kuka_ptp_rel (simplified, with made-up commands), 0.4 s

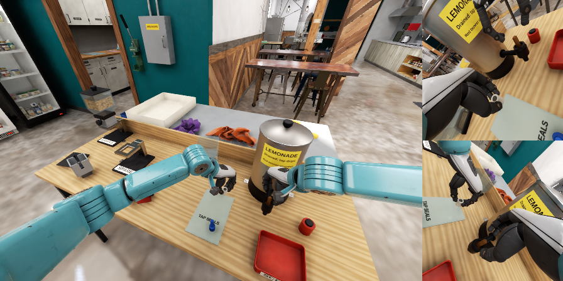R joints 100 37 -109 111 51 -55 70, 505 -102 966, -1 0 -100, 94 34 -1, 43, tips 15 18 124, 24 76 126, 6 76 126. L joints 56 24 -59 91 45 -65 15, 538 54 905, -1 0 -100, -77 64 1, 12, tips 16 -32 124, 24 -60 125, 6 -60 125. Torso joints 337. Base. Camera 144 19 1410, 80 18 -58, 22 -98 0

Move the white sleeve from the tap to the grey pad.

R: PTP_REL {A1 -0.22, A2 -0.21, A3 0.01, A4 -0.26, A5 -0.16, A6 0.06, A7 0.05}
R: GRIP(43.2)
L: PTP_REL {A1 -3.72, A2 -1.29, A3 -1.34, A4 -5.41, A5 -2.41, A6 6.36, A7 -2.26}
L: GRIP(0.0)
